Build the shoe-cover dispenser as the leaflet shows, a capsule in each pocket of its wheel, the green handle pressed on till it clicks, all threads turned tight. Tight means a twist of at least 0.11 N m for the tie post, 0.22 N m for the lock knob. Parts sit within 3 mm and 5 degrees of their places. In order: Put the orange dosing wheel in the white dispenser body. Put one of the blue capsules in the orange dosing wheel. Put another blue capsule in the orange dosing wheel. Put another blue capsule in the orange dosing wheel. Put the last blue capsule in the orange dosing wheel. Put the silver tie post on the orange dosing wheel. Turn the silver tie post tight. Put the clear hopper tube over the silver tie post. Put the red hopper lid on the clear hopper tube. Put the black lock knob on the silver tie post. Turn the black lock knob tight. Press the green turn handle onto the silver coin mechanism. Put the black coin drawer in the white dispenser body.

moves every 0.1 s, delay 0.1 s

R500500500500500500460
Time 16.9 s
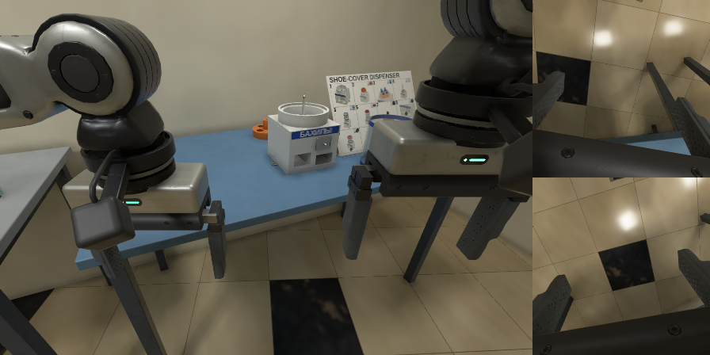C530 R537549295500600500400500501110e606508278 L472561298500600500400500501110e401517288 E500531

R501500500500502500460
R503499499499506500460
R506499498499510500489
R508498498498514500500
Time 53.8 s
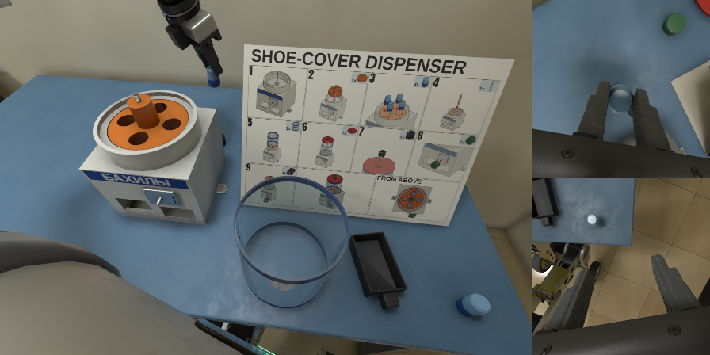C552 R601542251496597526599500514060e619530179 L467570381523595521562502422024e405517314 E524552

L463469469498517501500
L463469469498517502500
L466470465499517503500
L471472459499517503500
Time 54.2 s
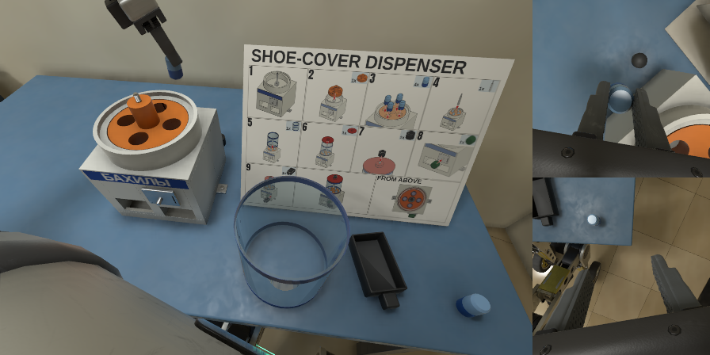C552 R601542251496597526599500514060e620530179 L454558369525596514544502410024e396518306 E524552

L478477453499517503500
L484482449499518503500
L490489450499519502500
L493497454499519499500
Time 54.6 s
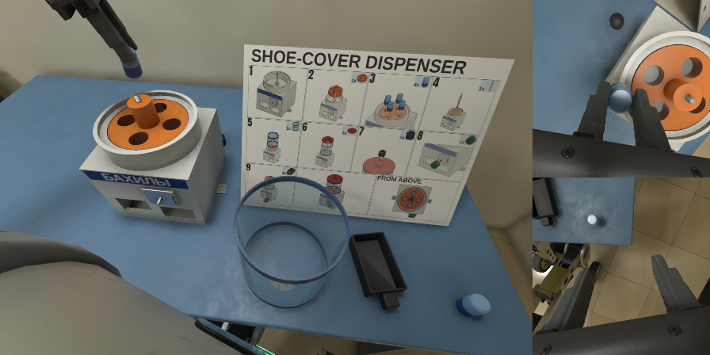C552 R601542251496597526599500514060e620530179 L443548347524597508517504402024e386525293 E524552

L497507466498518496500
L499513478497516494500
L500515489497512494500
L500515495498508495500e498510492
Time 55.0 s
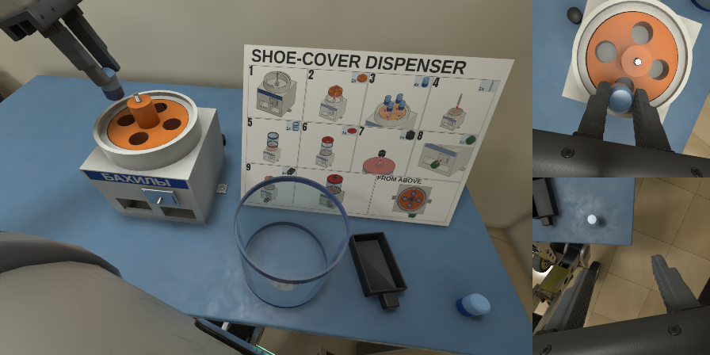C552 R601542251496597526599500514060e620530179 L442551335530595499493501400024e382530286 E524552

L501514498
L500513500499501499500
L500508500
L500503500
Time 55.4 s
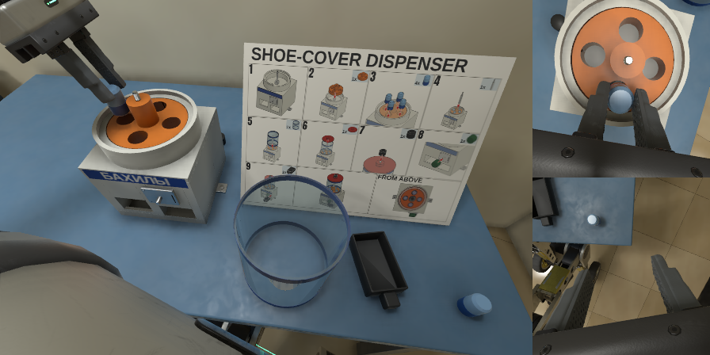C552 R601542251496597526599500514060e620529180 L442556334534594495488500401024e382532284 E524552

hold
hold
L500503500
L499507500
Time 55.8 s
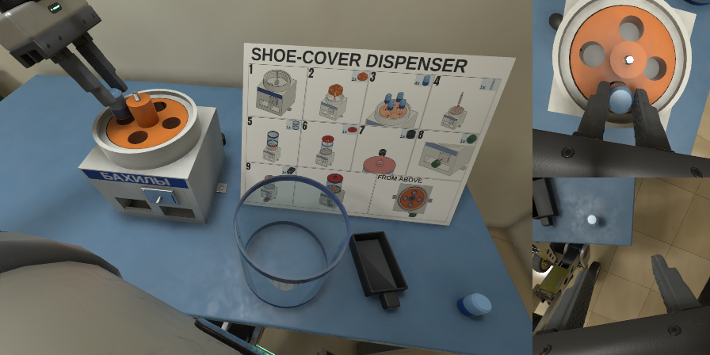C552 R601542251496597526599500514060e620529180 L442557334534594496488500401024e381532284 E524552

L499511500
L500512500
L500513500
L500513499
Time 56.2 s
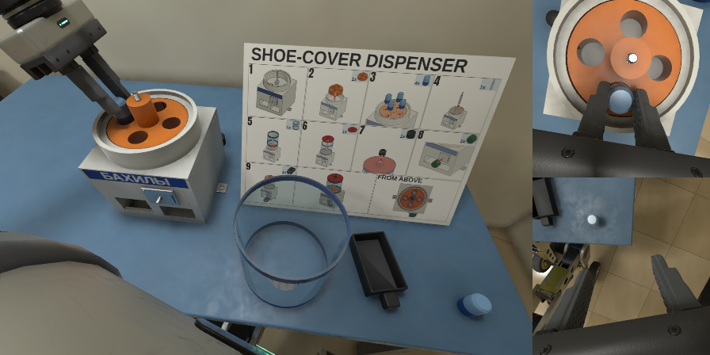C552 R601542251496597526599500514060e620529180 L442562334534594495488499401024e381533283 E524552

L500512500
L500510500
L500506500
L500502500
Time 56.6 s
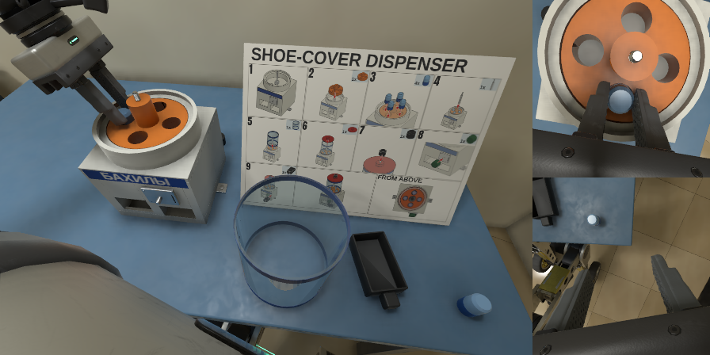C552 R601542251496597526599500514060e620529180 L442566334534594495488499401024e381533282 E524552

hold
hold
L500501500500500500512
hold
L500500500
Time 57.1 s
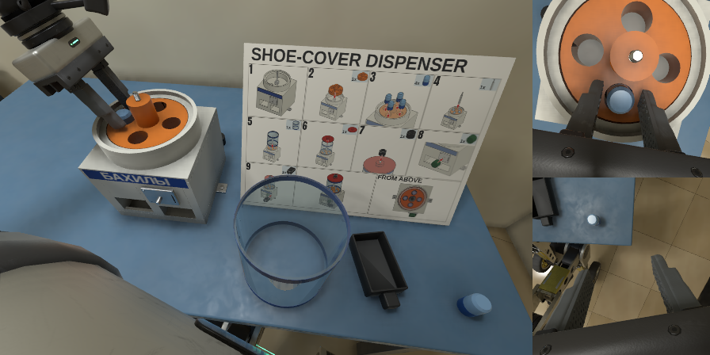C552 R601542251496597526599500514060e620529180 L442566334534594495488500401036e380534282 E524552

hold
R499502501498501500488 L500495500
R496505503495503500500 L500486500
R489510512494505501500 L500474501
R478515525495508503500 L501463501500500502500
